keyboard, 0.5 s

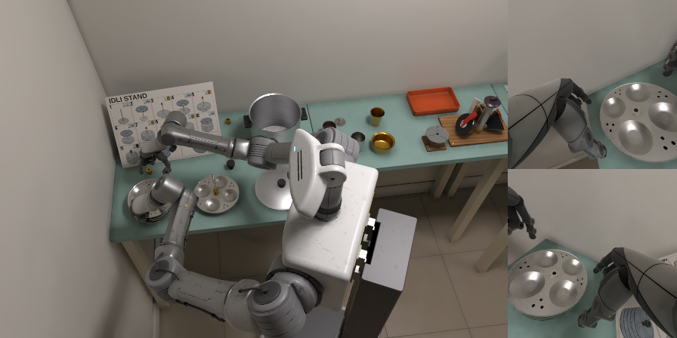R -449 1465 1066, 0 98 -21, -100 -1 -3, 61, tips 10 -2 134, 16 104 136, 7 47 80, -11 44 71. L -452 1466 882, -3 98 17, 98 0 17, 61, tips 10 2 134, 16 -104 135, 7 -47 80, -11 -43 72. Base. Camera 1564, -4 81 59, 100 5 0

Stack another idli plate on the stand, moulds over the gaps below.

R> a17 s4 i1 q2 L> x1
